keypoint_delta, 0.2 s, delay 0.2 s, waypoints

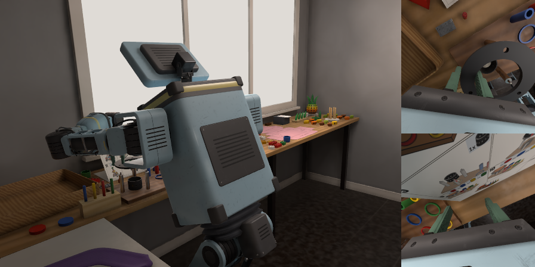R -44 464 1642, 0 100 0, 89 0 46, 76. L -406 434 1352, 2 100 0, 100 -2 2, 33. Base. Camera 584, -1 22 97, 100 4 0

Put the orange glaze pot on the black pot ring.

R500500500500500498499500499 L501526499489500504507499504 B500500500
